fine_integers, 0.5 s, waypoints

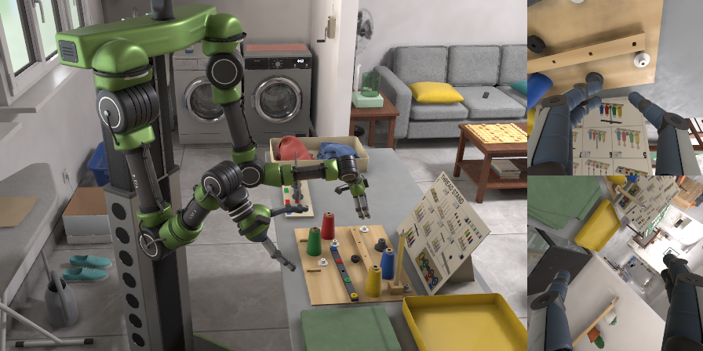R 540 -169 1231, 62 61 -50, -20 73 65, 126, tips 0 -75 146, 12 74 147, -12 74 147. L 492 530 927, 33 10 -94, -28 96 0, 37, tips 0 28 146, 12 -26 147, -12 -26 147. Base. Camera 1007 -1124 1932, -45 77 -45, 87 50 0
54039,-16905,123054,737,22417,9416,12610,0,-7487,14558,1152,7367,14673,-1151,7367,14672,49196,53018,92707,-3938,27627,727,3709,0,2780,14571,1151,-2639,14717,-1152,-2639,14684,0,0,0

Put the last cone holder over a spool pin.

54071,-16911,123037,736,22414,9425,12610,0,-7483,14560,1151,7360,14675,-1152,7360,14675,57329,49780,88136,-3952,27527,727,3705,0,2789,14568,1152,-2655,14714,-1151,-2605,14678,-5,6,-2
